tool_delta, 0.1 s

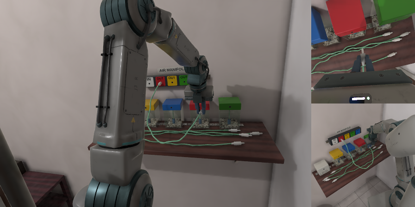R 163 319 739, 12 96 27, 90 0 -43, 13. Camera 459, -4 33 94, 99 12 0

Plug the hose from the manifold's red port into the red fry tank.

R515484509505502485487
